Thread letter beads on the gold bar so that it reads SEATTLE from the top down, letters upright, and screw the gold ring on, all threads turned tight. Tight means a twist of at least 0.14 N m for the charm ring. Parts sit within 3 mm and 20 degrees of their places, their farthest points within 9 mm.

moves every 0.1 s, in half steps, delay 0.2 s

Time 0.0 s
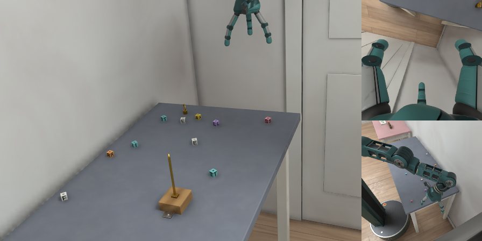C526 R549605617500600500425500566148t500416653i573542653m427542653e558526571

hold
Rt500506500i495497500m505497500
Rt500512500i490494500m510494500
Ri490494500m510494500
Rt500509500i491495500m509495500
Rt500506500i491495500m509495500
Rt500505500i491495500m509495500
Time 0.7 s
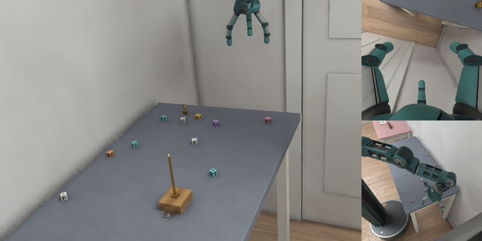C526 R549604617500600500425500566126t500428653i562536653m438536653e558526571

Rt500505500i491495500m509495500
Rt500507500i491495500m509495500
Rt500508500i490495500m510495500
Rt500508500i490494500m510494500
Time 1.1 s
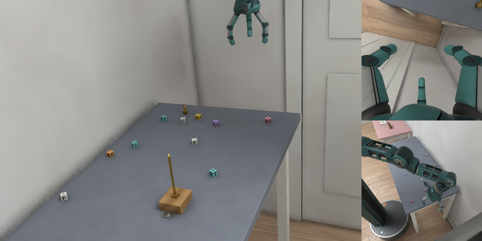C526 R549604617500600500425500566106t500435653i551530653m449530653e558526571

Rt500508500i490494500m510494500
Rt500508500i490494500m510494500
Rt500508500i490494500m510494500
Rt500508500i489494500m511494500
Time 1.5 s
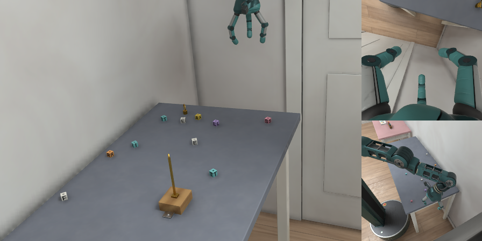C526 R549604617500600500425500566078t500447653i538522653m462522653e558526571

Rt500511500i489494500m511494500
Rt500512500i489493500m511493500
Rt500512500i495497500m505497500
Rt500513499i495497499m505497499
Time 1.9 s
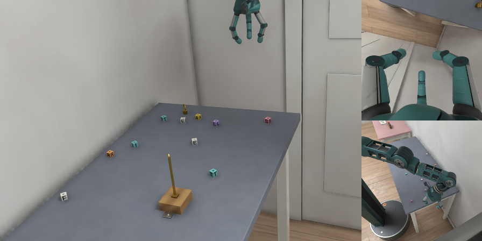C526 R549604617500600500425500566054t500457653i528516653m472516653e558526571

Rt500513499i497498499m503498499
Rt500502499i494497498m506497498
Rt500502499i492495498m508495498
Rt500503500i499500500m501500500
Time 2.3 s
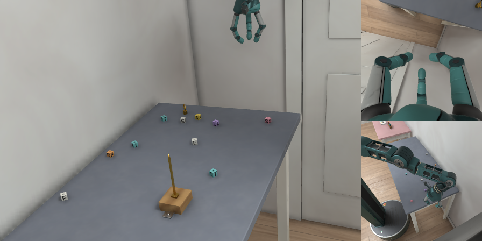C526 R549604617500600500425500566037t500471652i522513652m478513652e558526571

Rt500504500i499500500m501500500
Rt500505499i498499499m502499499
Rt500502501i502501501m498501501
Rt500501500i499499500m501499500
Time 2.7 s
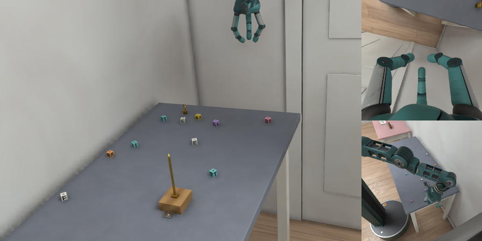C526 R549604617500600500425500566029t500475652i519511651m481511651e558526571

Rt500503499i497498499m503498499
Rt500500501i502501501m498501501
Rt500499501i503502501m497502501
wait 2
R498502499
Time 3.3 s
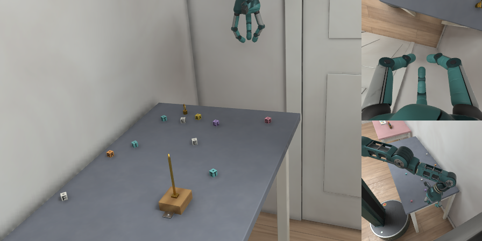C526 R549604617500600500425500566031t500475653i520512652m480512652e558526571

R492502499499496502500
R479504498501490503500
R466506499502484505500
R452510495501478507500
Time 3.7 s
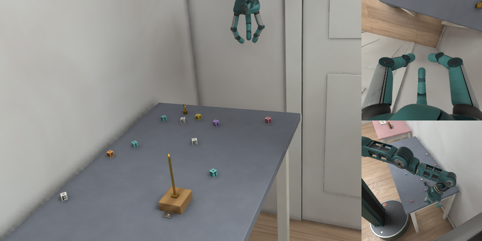C526 R547605617499600500423499564033t500474653i521512652m479512652e557527570

R439512490501470507500e472538480
R426514485503464510500e465542475
R416514478502458512500e464544468
R410514472502454512500e462546461
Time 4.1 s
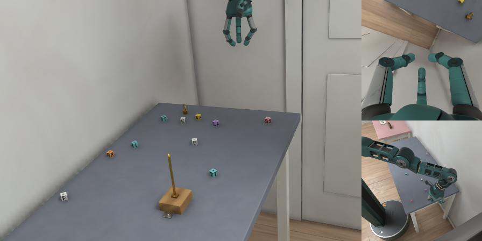C526 R536607616494600501413495549033t500474653i521512652m479512652e551534566

R406514461503448510500e460552455
R402514449503444510500
R402514438503440510500
R407512427503438510500
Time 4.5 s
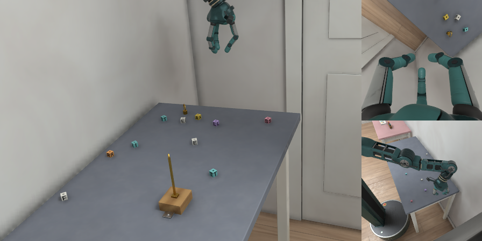C526 R516610609487599498402487516033t500474653i521512652m479512652e543544557

R414510415503436508500
R424508406504432506500
R433506399505432504500
R446502395506434502500
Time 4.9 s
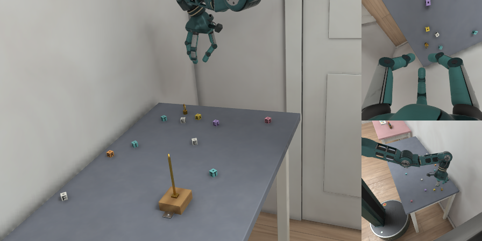C526 R497612593483598493407481469033t500474653i521512652m479512652e536559543

R457500394506434500500
R470500395505436498500
R484498398505438498500
R495496403508442497500
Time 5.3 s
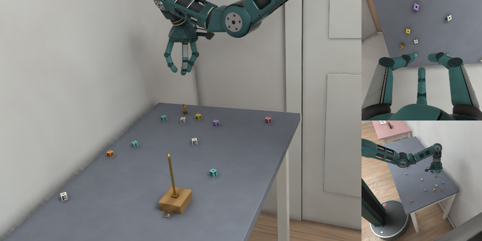C526 R485613568488599489437484424033t500474653i521512652m479512652e535571526

R503494408508446497500
R510492418509450495500
R514492428509454495500
R517492438508460497500
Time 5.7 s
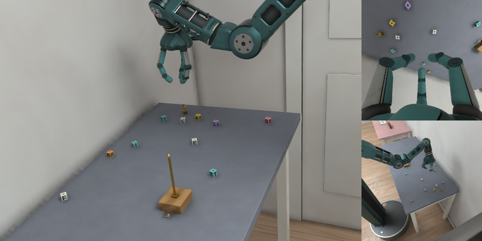C526 R485612550493599491468490406033t500474653i521512652m479512652e538581513

R519492447508466497500
R519492458508470497500
R517494468506476496500
R514494476503484497500
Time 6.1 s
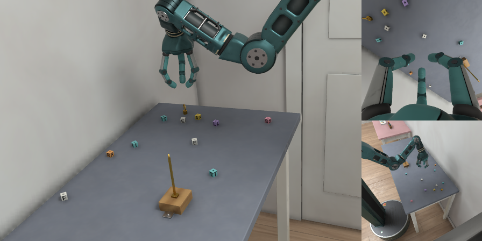C526 R488610537498600497496497400033t500474653i521512652m479512652e544586505

R509496484503490499500
R504498491501494498500
hold
R500500500
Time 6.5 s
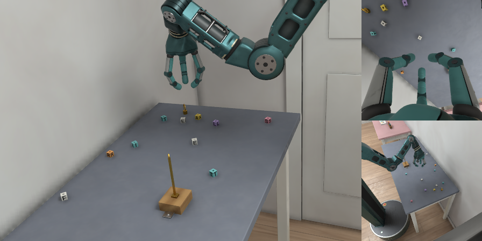C526 R491609533500600500508500400033t500474653i521512652m479512652e546588502

hold
hold
R501518503
R502542505
R503570510
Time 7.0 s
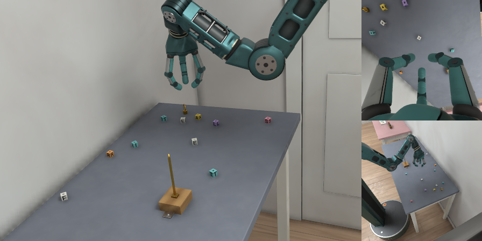C526 R491609533500600500508500400033t500474653i521512652m479512652e546588502

R502590512499498502500
R504608512
R504616512
R503610508502498501500
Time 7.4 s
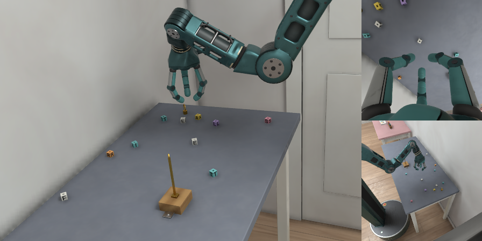C526 R491625535500600500509499400033t500474653i521512652m479512652e553592501

R502594505
R501568503
R499544502
R500520500
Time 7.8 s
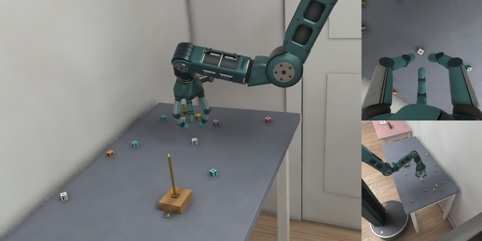C526 R492648536501600500510500400033t500474653i521512652m479512652e557594501

R500506500
hold
hold
R500512500t500503500i498499500m502499500
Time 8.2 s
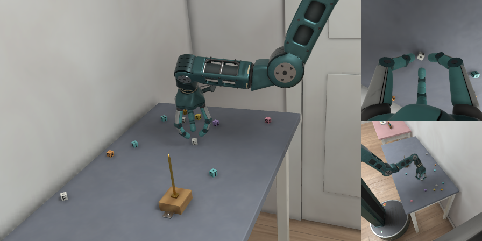C526 R492652536500600500510500400033t500474653i521512652m479512652e557594501

R499524502t500506500i496498500m504498500
R497528501
R498522499t500506500i496498500m504498500
R500518500t500506500i496498500m504498500
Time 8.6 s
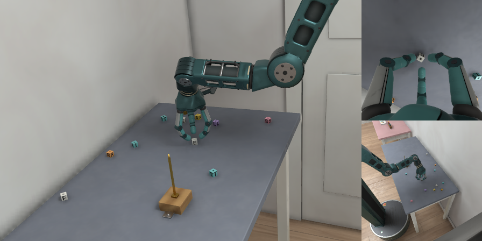C526 R492655537500600500510500400028t500478653i519511652m481511652e557594501

R500514500t500505500i496498500m504498500
R500508500t500506500i496498500m504498500
Rt500506500i496498500m504498500
Rt500502499i497498499m502499499
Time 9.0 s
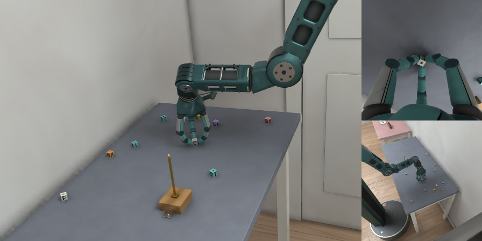C526 R492659537500600500510500400017t500485653i516509652m485509652e556594501

Rt500504497i493496496m507496496
Rt500502497i495497497m505497497
R500502500
Ri496498498m504498498
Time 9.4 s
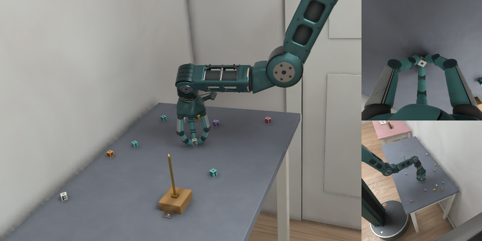C526 R492659536500600500510500400014t500486652i514508652m486508652e557594501

hold
hold
R500482500
R501460498500498500500
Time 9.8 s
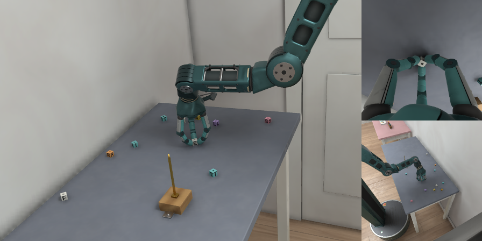C526 R492659536500600500510500400015t500486652i514508652m485508652e557594501

R497434486500486500500
R494418467500474500500
R490414440500464500500
R487422415498460499500i495497497m505497497
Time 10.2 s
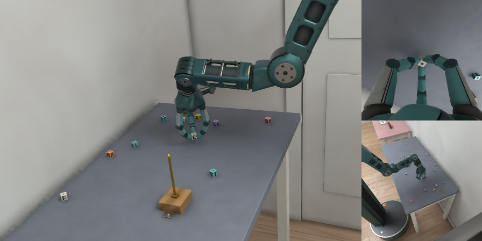C526 R491648534500600500516500401015t500486652i515508652m485508652e558595499

R484430398498456499500t500503499i494497497m506497497
R482438391500456500500i494497497m506497497
R482442391500456500500
R482442391498456499500
